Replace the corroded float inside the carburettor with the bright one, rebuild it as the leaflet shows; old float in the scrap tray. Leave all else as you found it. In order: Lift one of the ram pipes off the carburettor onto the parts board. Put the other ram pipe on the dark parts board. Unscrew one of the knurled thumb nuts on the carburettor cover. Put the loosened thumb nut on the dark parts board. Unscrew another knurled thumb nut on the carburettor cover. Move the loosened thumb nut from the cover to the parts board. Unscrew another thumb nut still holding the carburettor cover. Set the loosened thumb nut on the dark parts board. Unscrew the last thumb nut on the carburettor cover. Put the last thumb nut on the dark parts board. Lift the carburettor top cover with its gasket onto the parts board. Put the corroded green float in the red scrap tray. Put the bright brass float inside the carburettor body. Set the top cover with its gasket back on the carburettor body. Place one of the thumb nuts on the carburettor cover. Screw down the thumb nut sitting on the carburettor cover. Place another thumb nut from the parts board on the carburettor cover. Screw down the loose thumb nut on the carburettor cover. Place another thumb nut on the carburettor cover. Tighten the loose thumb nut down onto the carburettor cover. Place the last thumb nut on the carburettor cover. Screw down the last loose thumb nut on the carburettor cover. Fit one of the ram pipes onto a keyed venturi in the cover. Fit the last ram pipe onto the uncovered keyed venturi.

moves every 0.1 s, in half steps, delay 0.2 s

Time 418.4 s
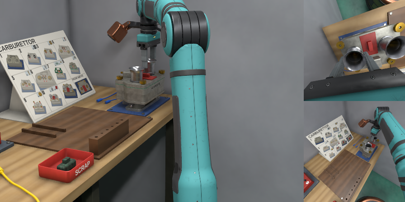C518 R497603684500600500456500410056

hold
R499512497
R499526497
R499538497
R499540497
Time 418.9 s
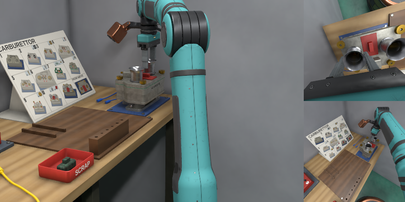C518 R497603684500600500457500409056

R499542497
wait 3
R499518497
R499496497
R499492497
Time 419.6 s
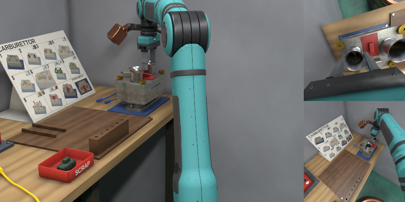C518 R497605684500600500457500409056

hold
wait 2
R499490497500500500524
hold
R499494497
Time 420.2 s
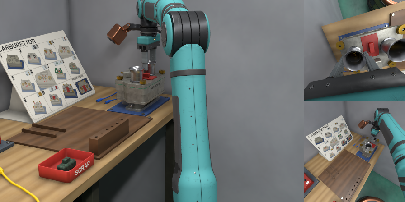C518 R497605684500600500457500410056

hold
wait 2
R500474496
R500448496
R500418496
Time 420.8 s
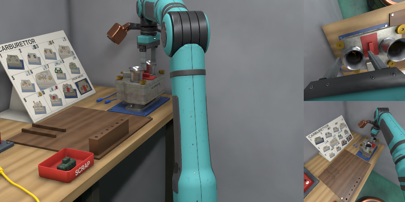C518 R497604684500600500457500409080

R500398491
R503380475
R509372451
R516394414
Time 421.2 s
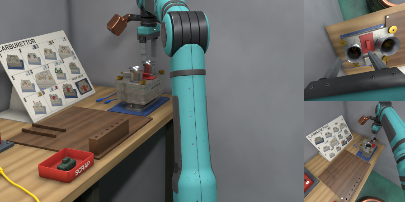C518 R497593684500600500457500409080

R521428385
R521466381
R518486400
R510496438
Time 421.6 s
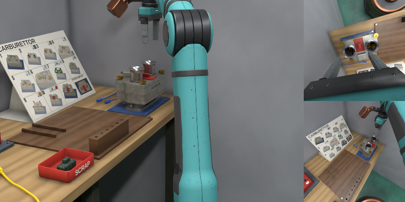C518 R499576672500600500457500409080

hold
hold
hold
hold
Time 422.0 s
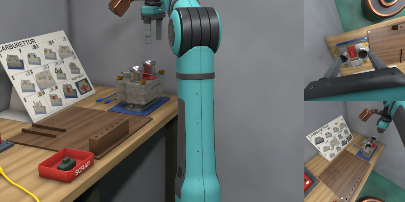C518 R501574659500600500457500409080

hold
hold
hold
hold
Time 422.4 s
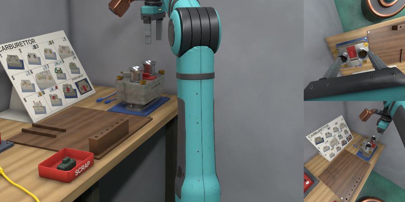C518 R501574659500600500457500409080

hold
hold
hold
hold
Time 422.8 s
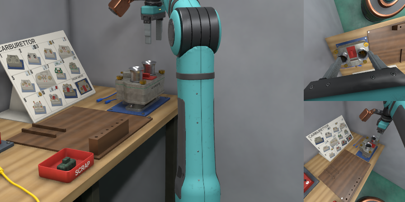C518 R501574659500600500457500410080

done
